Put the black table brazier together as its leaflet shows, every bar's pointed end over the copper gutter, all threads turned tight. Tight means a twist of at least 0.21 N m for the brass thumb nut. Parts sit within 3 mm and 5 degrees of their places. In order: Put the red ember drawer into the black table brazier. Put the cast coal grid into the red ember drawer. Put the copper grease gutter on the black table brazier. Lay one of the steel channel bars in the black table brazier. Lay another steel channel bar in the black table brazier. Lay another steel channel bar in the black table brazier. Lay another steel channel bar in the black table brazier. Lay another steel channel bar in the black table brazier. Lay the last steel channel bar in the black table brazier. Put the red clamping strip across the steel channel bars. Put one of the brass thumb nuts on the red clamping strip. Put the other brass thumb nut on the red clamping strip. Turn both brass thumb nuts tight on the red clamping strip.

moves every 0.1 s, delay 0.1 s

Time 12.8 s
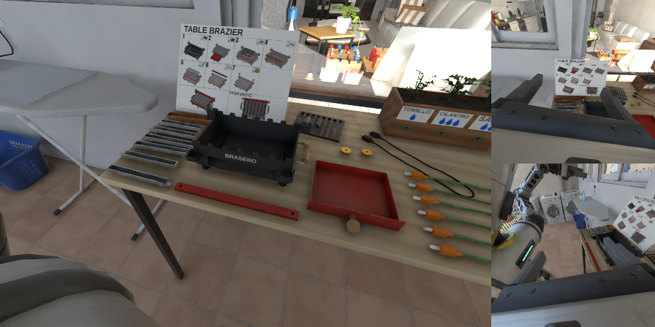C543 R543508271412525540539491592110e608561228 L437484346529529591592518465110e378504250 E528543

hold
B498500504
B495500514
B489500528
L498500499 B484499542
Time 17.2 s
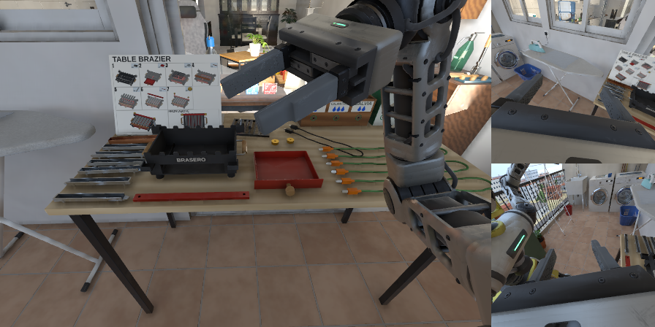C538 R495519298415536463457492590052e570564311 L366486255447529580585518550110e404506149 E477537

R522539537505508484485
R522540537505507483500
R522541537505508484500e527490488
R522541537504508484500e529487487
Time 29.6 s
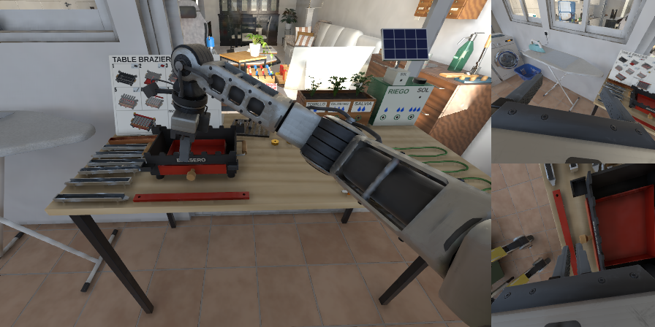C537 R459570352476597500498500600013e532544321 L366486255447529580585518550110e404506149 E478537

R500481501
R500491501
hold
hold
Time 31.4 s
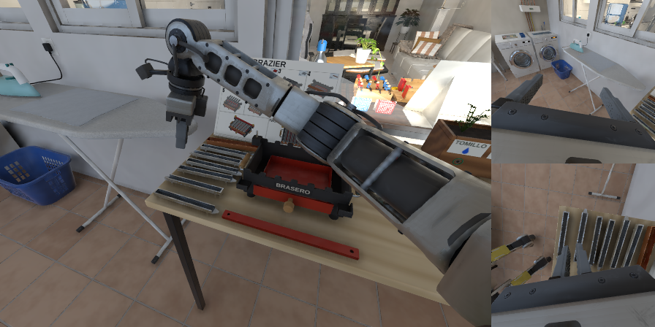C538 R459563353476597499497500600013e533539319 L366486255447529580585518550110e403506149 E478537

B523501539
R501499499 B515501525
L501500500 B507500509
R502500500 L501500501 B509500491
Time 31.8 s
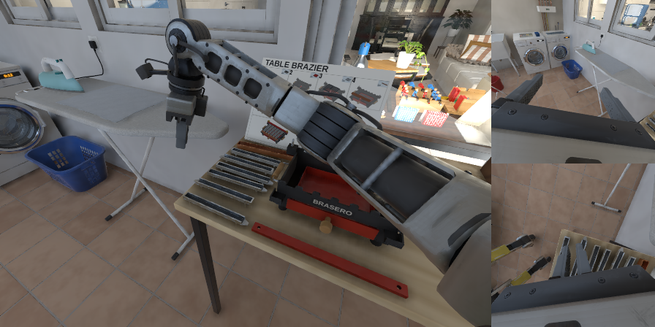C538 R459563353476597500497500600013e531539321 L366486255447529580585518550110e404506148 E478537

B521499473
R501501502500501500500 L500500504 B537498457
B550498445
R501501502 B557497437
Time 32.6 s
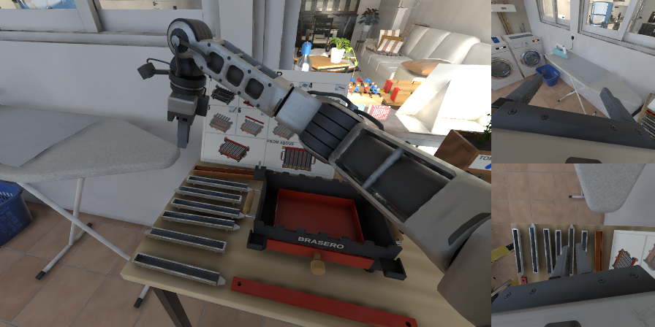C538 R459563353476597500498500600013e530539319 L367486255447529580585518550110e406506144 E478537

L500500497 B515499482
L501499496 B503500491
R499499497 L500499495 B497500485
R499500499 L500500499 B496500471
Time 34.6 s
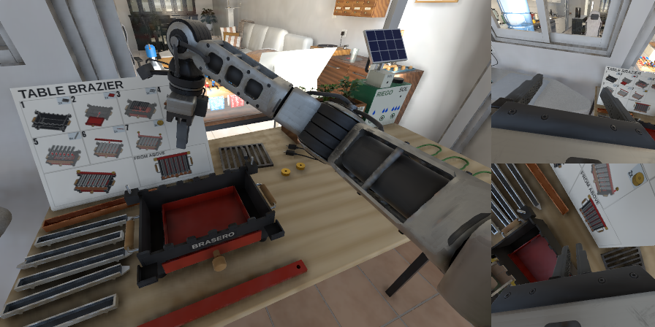C537 R459563353476597500498499600013e531539321 L366486255447529580585518550110e404506149 E478537

R503502504500503500522
R507503509500507501500
R512505514500512501500
R514507518500516501500
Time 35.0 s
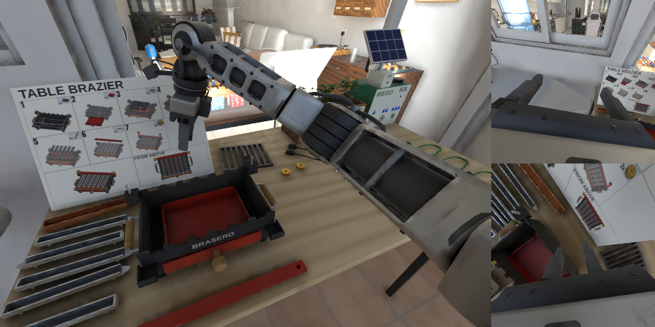C537 R461564355475597502505499600035e532539322 L366486255447529580585518550110e404506149 E478537

R516508520500518501500
R517508522500519502500
R518509522501519502500
R518510522501519501500
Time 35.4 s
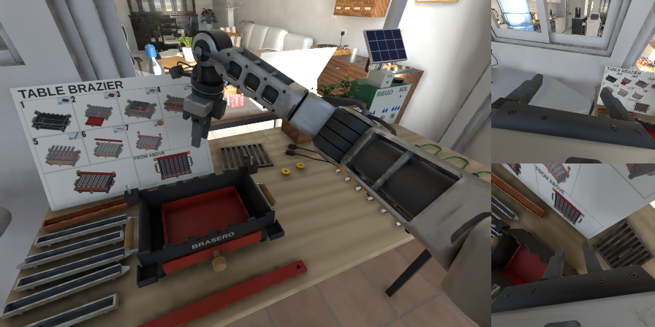C538 R468568364475596509532500595035e537541322 L366486255447529580585518550110e404506149 E478537

R518509522501519501500
R518509522500519501500
R518510522501519501500
R517510521501519501500
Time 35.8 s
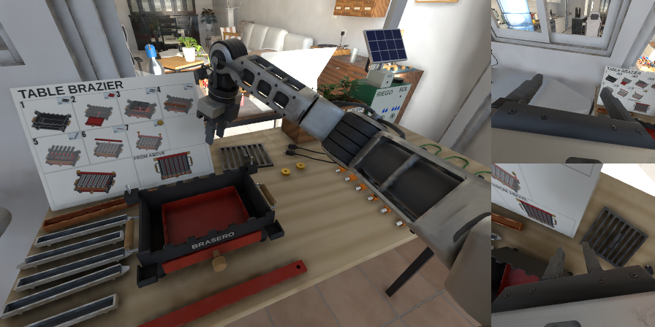C538 R476572373477596516557500582035e542543322 L366486255447529580585518550110e404506149 E478537

R518510521501519501500
R519510521501519501500
R518511521501519501500
R517511521502519501500
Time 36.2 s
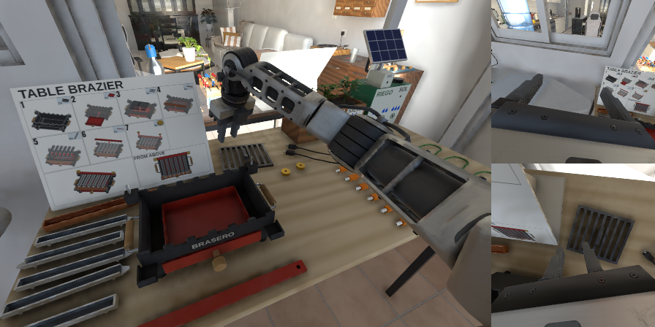C538 R484576382481595524578500562035e544544322 L366486255447529580585518550110e404506149 E478537

R518512521502519501500
R518513520501519501500
R516514518501519501500
R514514516502517500500
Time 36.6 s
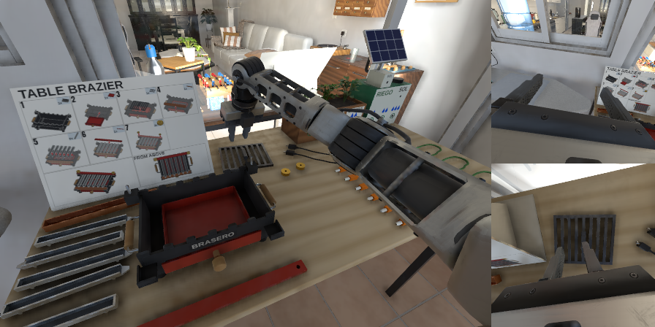C538 R491582391487595530593501538035e545545322 L366486255447529580585518550110e404506149 E477537

R510512512502513500500
R506509507501509500500
R503505503500505500500
hold
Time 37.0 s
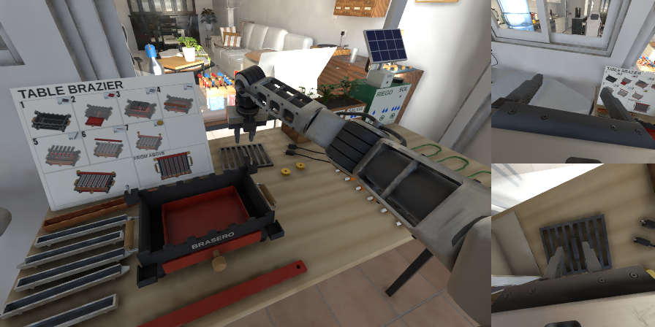C538 R495587396493594533598500521035e544547322 L366486255447529580585518550110e404506149 E477537

hold
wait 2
R500506498
R500513496
R501520497
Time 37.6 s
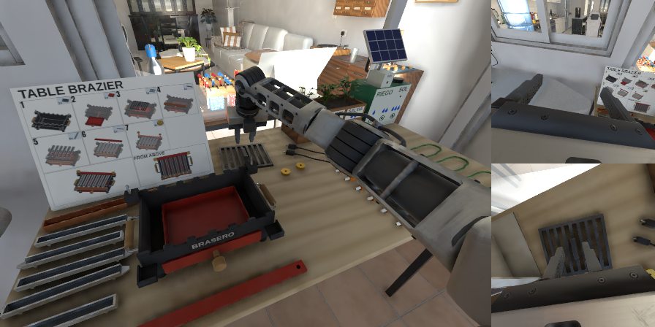C537 R495587395493594533598500520035e544547322 L366486255447529580585518550110e404506149 E477537

R500522499
R500520500
R500516500
R500510500
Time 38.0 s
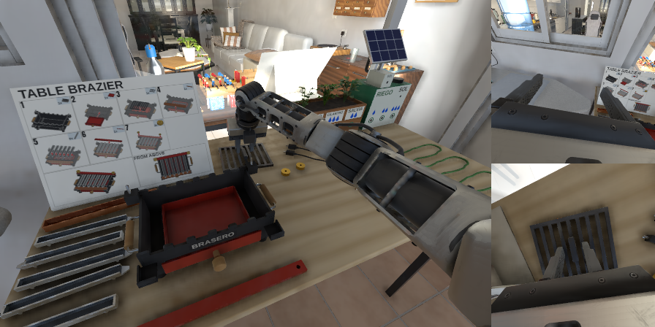C538 R496596395493594533598500520035e545551321 L366486255447529580585518550110e404506149 E477537

R500505500
R500502500
hold
R500500500
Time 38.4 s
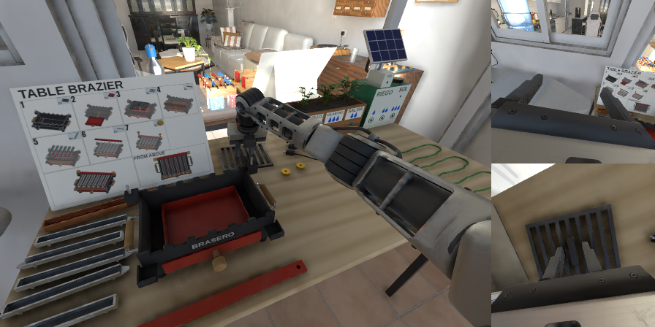C538 R496599395493594533598500520035e545552320 L366486255447529580585518550110e404506149 E478537

R500499500500500500465
hold
hold
hold
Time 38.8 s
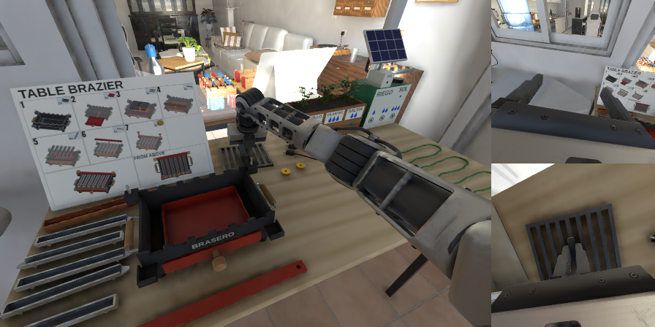C538 R496599395493594533598500520012e545552320 L366486255447529580585518550110e404506149 E478537

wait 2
R500492500
R500482499500499500500e502497500
R500466496
R502456492501499500500
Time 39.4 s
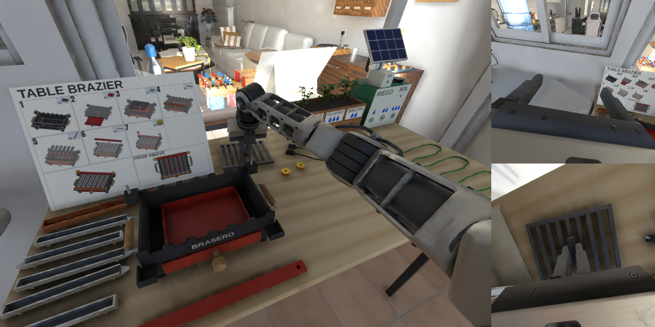C538 R496594394493594533598500521012e545552320 L366486255447529580585518550110e404506148 E477537

R504450487501498500500
R506451481500498500500
R507455474500498501500
R508459467500498500500
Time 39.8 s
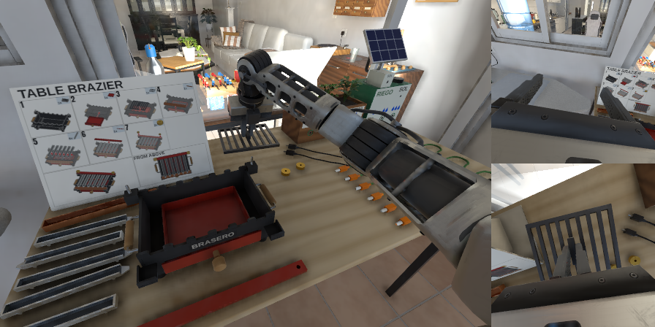C538 R498575388492594533597500523012e550546322 L366486255447529580585518550110e404506149 E477537

R508466460500497500500
R506472456
R503480452499498500500e524490497
R499486449499498500500e525482497
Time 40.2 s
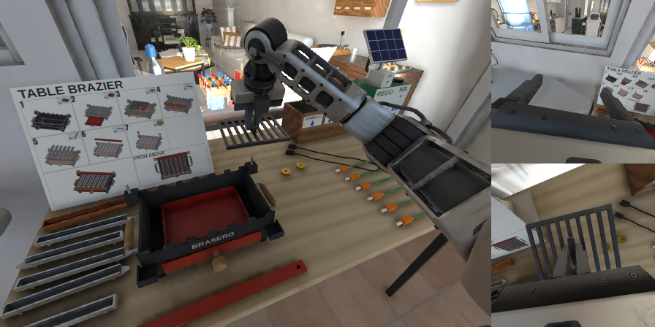C538 R500561370491594533596500527012e560544321 L366486255447529580585518550110e404506149 E477537

R493493448500497500500e519479498
R487498448e512478499
R480503450499498500500e503478501
R476507453499498500500e493482503
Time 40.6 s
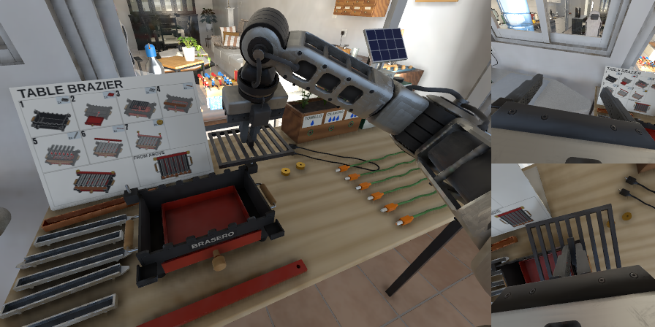C538 R497559349490594533595500530012e568536320 L366486255447529580585518550110e404506149 E478537

R471511456499497500500e481492506
R468513459e474494507
R467516464499498500500e470496506
R469516470500497501500e471501504
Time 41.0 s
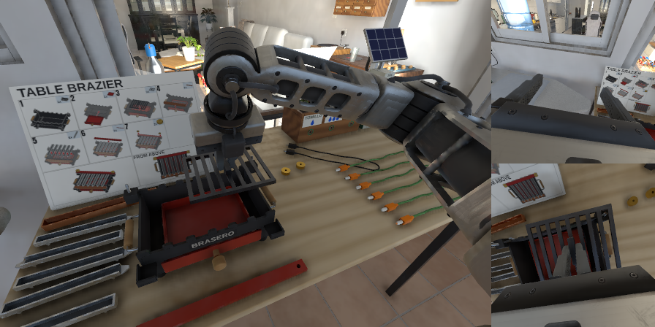C538 R484564331489594532595500533012e561531322 L366486255447529580585518550110e404506149 E478537

R476516477e476505503
R484512485500499500500e482505501
R492506493
hold
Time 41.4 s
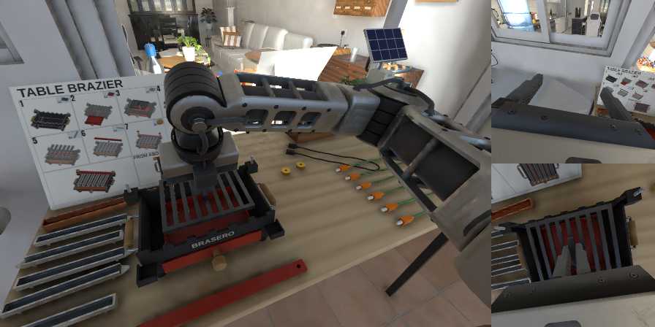C538 R475571322488594531594500535012e550533323 L366486255447529580585518550110e404506149 E478537

hold
hold
R500503498
R499509498500499500500
R499516498
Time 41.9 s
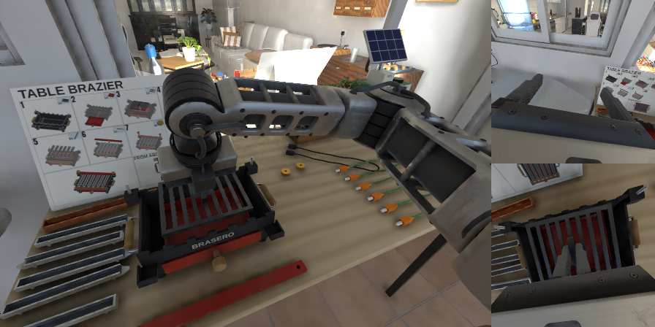C538 R474572322488594532594500535012e549534323 L366486255447529580585518550110e404506149 E478537

R500519499
R501520499
R501519499
R501517499
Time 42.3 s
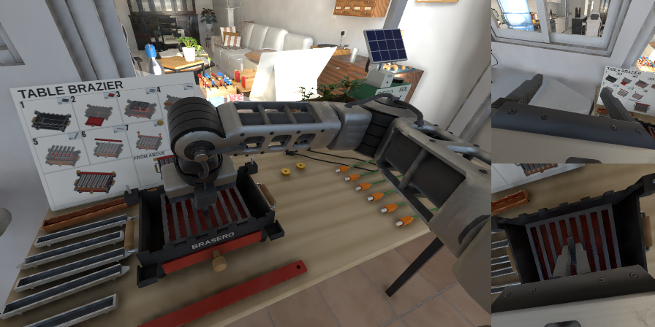C538 R474581321488594531593500536012e550538323 L366486255447529580585518550110e404506149 E478537

R500514498
R500512499
R500512499
R501510499
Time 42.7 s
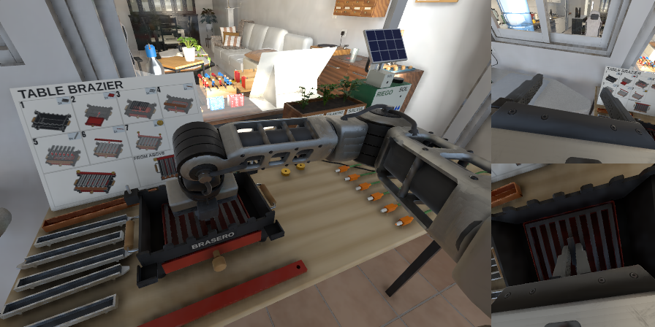C538 R474588321488594531593500536012e550542323 L366486255447529580585518550110e404506149 E477537

R501508499
hold
hold
R500499500
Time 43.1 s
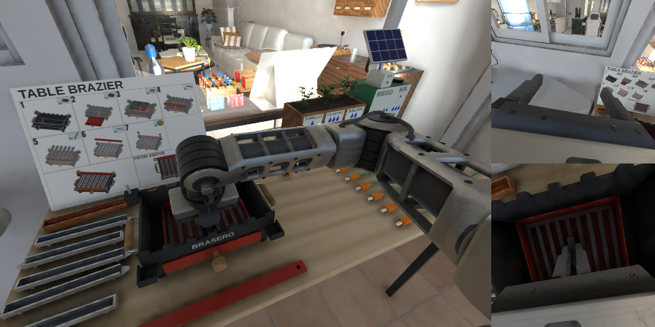C538 R475592321488594531593500536012e551544322 L366486255447529580585518550110e404506149 E477537

hold
R500500500500500500516
hold
hold
hold
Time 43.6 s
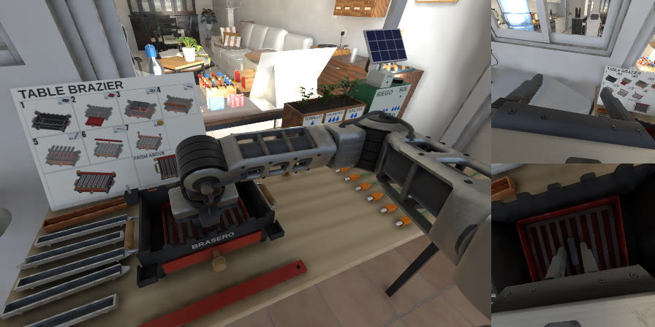C537 R475592321488594531593500536028e551544322 L366486255447529580585518550110e404506149 E477537

R500499500 L500501501500500500460
R500494500 L503506506499503499460
R501486500501500500500 L507514513498506498460
R506476502 L511523521497510497460
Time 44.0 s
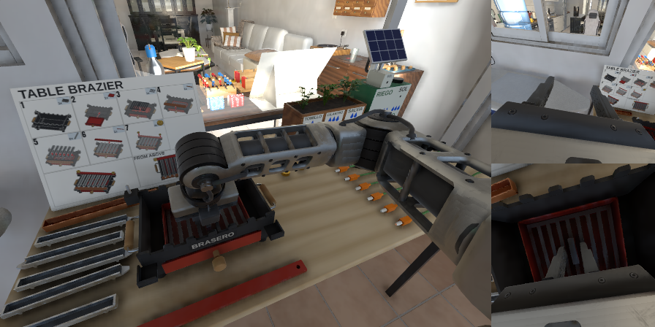C537 R474590321488594531593500536028e551543322 L367488257450530581586518547057e403506149 E477537

R514468505502500501500 L514529527495514496460
R523464510504500502500 L516533531494516496500
R532464513505500502500 L517535533494516496500
R539466515505500502500 L518536533494517497500
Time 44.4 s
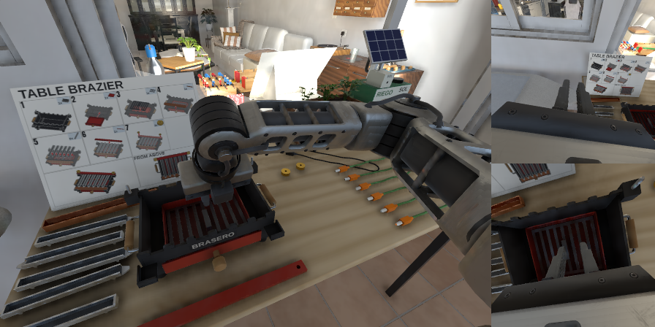C537 R482576324486592536593500536028e557537323 L374501269469538587595516527015e395509154 E478537

R543469517505500502500 L518536532493517497500
R545471518506500502500e550487483 L517536531493517497500
R546473518506500502500 L517536531493516498500
R546475518506501502500 L517536531493516498500
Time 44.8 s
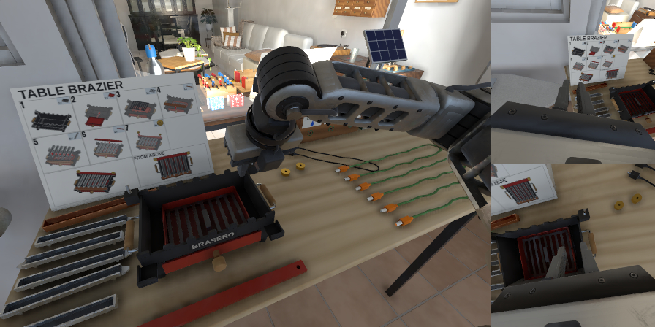C538 R501563331483588544593500536028e577531317 L381517282493548587599513501015e384515165 E477537

R547477519505501502500 L517536530493516499500
R546481518505500501500 L517536530493517499500
R543486517505500501500 L517536530493517500500
R533493513504500501500 L516536530493516500500
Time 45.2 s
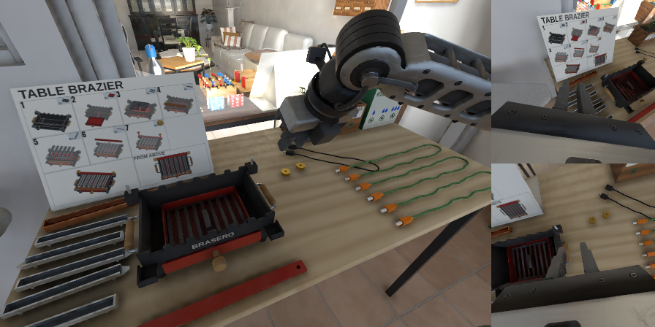C537 R521554339481584550593500536028e597529303 L389532295515557581596510475015e373528183 E477537

R524497510503500501500 L516536530493516500500
R512500505 L516536529493516501500
R504500502 L516536529493517502500
L515536528493517502500
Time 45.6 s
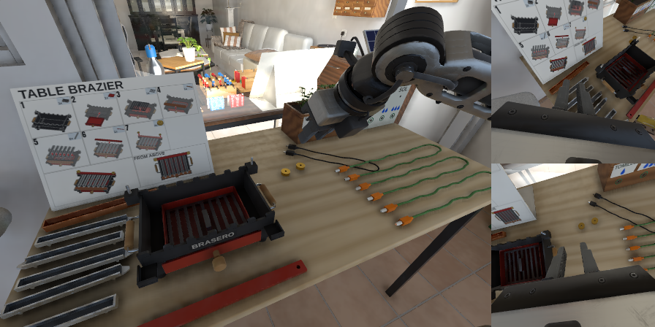C537 R529552342479582553593500536028e606529293 L396548308533565568587507451015e370546205 E477537

L515537528493516502500
L515536528494516503500
L515536528494516504500
L514537527494516504500
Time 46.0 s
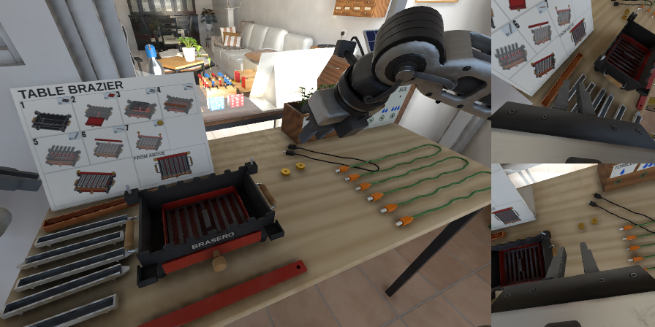C538 R529552342480582553593500536028e606529293 L402564320546573551572504431015e374553224 E477537

L513537526494516504500
L512537524495516504500
L510534521496514504500
L507528516497511504500
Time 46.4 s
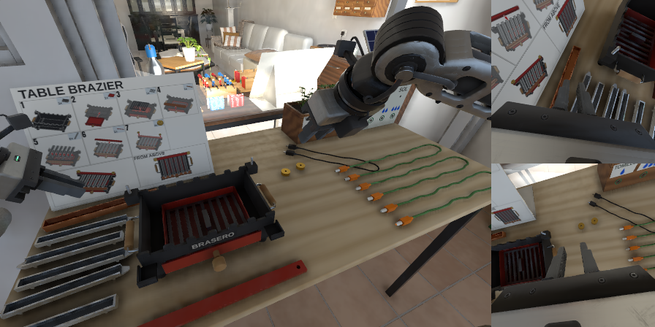C538 R529552342480582553593500536028e606529293 L408580331552579532553501415015e382556242 E477537

L505520511498508503500
L503510505499504502500
L500503501
hold
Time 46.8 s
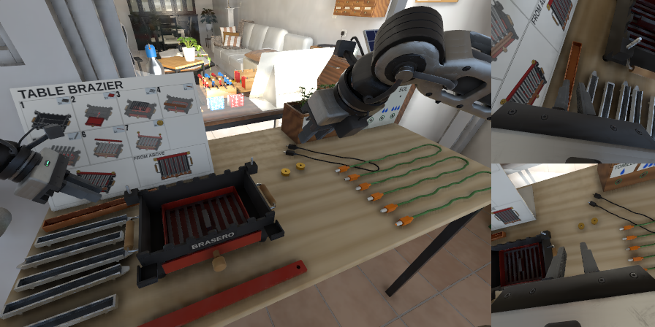C538 R529552342480582553593500536028e606529293 L410587335552582525544500410015e388555250 E477537

hold
L500507497500501500500
L500514495500502500500
L500520496
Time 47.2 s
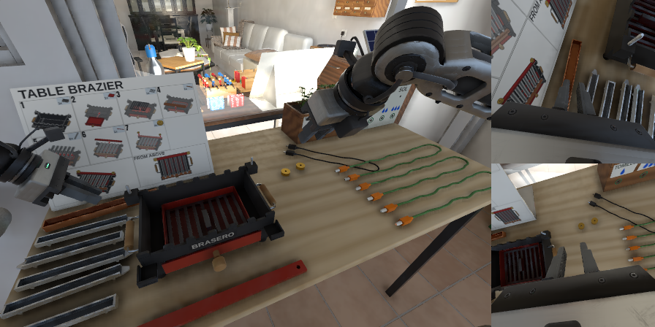C538 R529552342480582553593500536028e606529293 L410589334552582525543500410015e388556250 E477537

L500522498
L500520499
L500515500
L500510500
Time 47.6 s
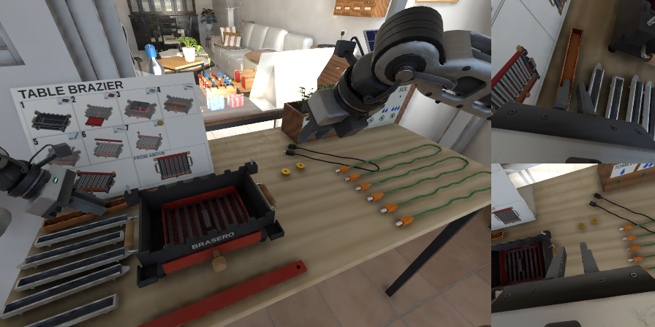C538 R529552342480582553593500536028e606529293 L410598333552582524542500409015e388559248 E478537

L500505501
hold
L500500500
L500500500500500500485
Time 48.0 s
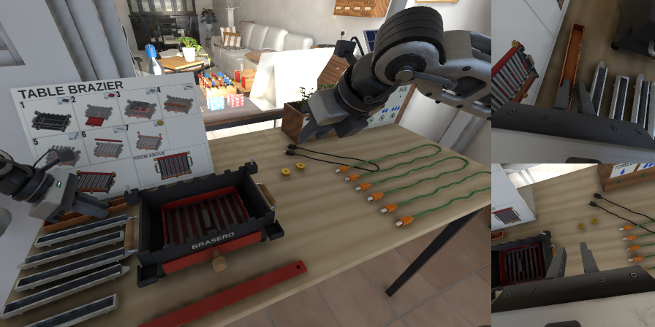C538 R529552342480582553593500536028e606529293 L410600334552582524543500409015e389560249 E478537

hold
hold
hold
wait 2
L501491500
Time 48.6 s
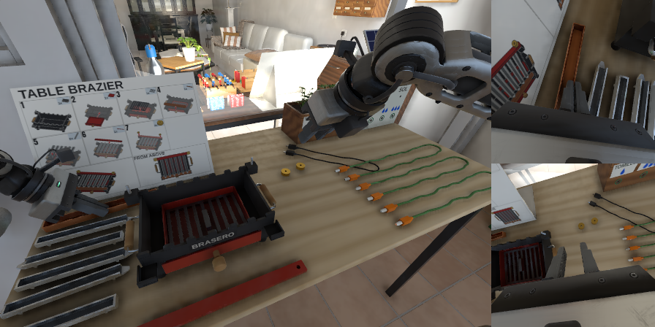C538 R529552342480582553593500536028e606529293 L410600333552582524542500409002e389560249 E478537

L502481500
L504468500
L507460500500501500500
L513453501
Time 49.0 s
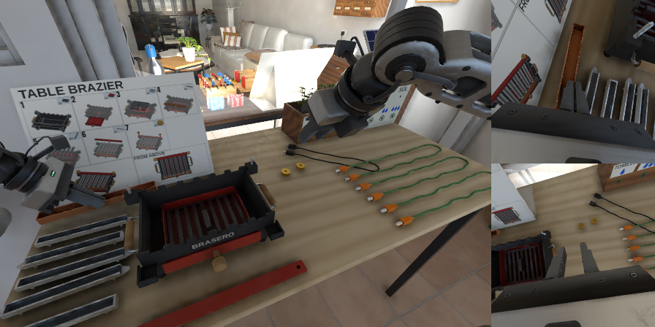C538 R529552342480582553593500536028e606529293 L411590333552582524542500409002e388558249 E477537

L521452501
L529455501500501500500
L534460500500502499500
L540467499
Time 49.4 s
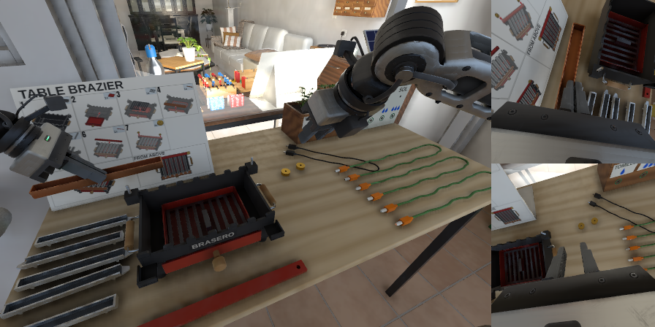C537 R529552342480582553593500536028e606529293 L421571334552582524541500409002e387551252 E478537

L544472497500501500500
L548478493500501500500
L550483490
L550489485500501500500
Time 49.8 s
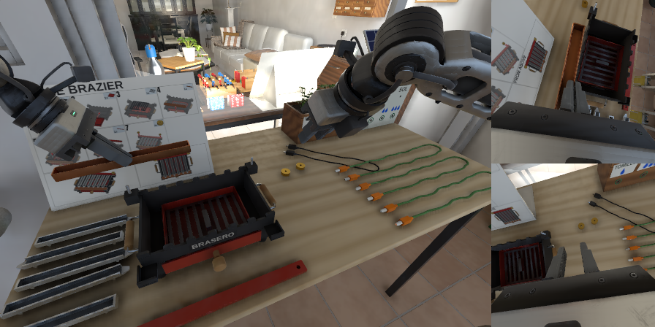C538 R529552342480582553593500536028e606529293 L441559332552582523540500408002e391547257 E477537

L549494481500502500500
L547500475
L544504471500501499500
L541508467
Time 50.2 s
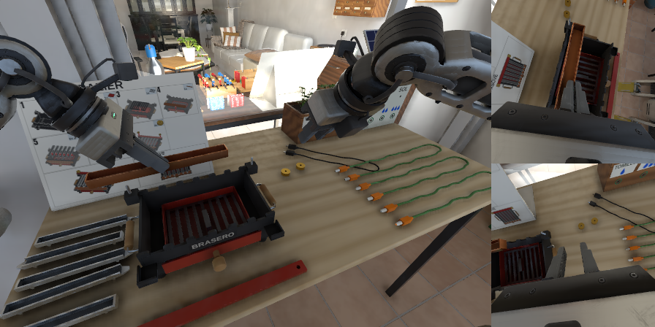C538 R529552342480582553593500536028e606529293 L461558322553582522538500408002e394548260 E477537

L538512465500501500500
L534516463500502500500e505517498
L530520462
L526524465
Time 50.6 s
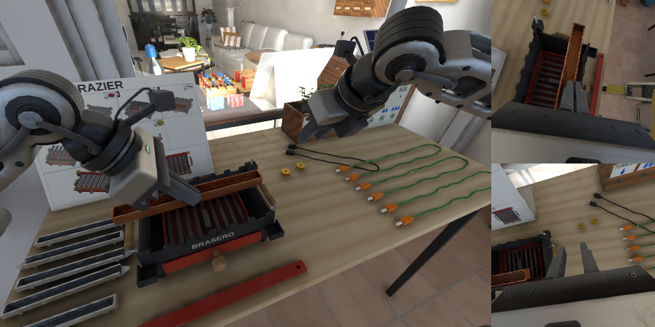C538 R529552342480582553593500536028e606529293 L477563307553582522537501407002e396553260 E477537

L521527470499501500500
L514525478
L508520486500501499500
L504511494
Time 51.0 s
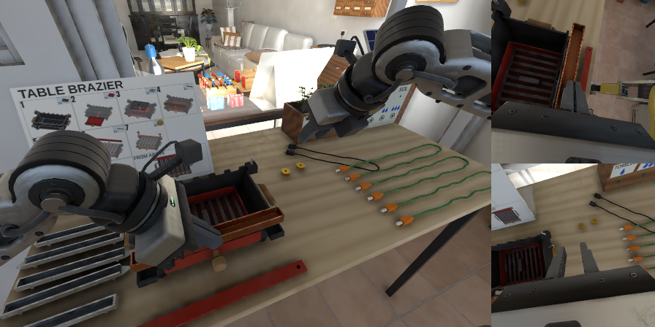C538 R529552342480582553593500536028e606529293 L485574295553582520536500407002e397561257 E477537

L501504498
hold
hold
L497503505500500501500
L494507510
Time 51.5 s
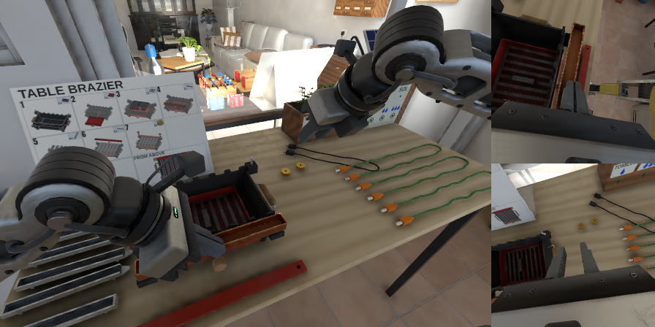C538 R529552342480582553593500536028e606529293 L486576294554582520536500407002e397563256 E477537

L495509509
L498510504
L500509501
L500508500
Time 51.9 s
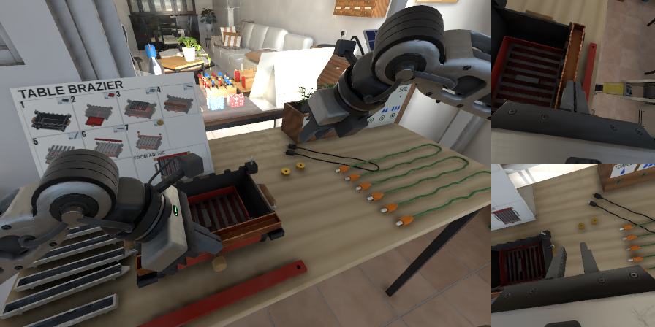C538 R529552342480582553593500536028e606529293 L484580297553582520536500407002e397564255 E478537

L500508500
L500507500
L500504500
hold
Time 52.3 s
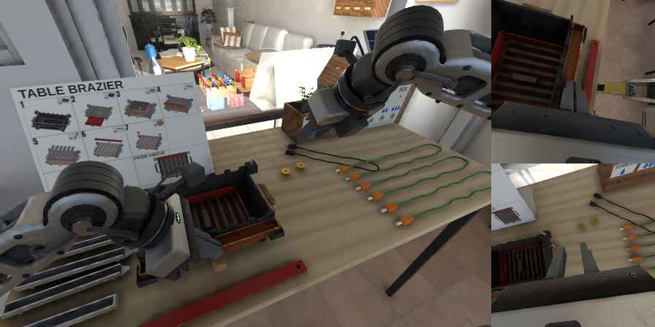C538 R529552342480582553593500536028e606529293 L484583297553582520536500407002e397566254 E478537

hold
hold
E509504
E532515
E561530
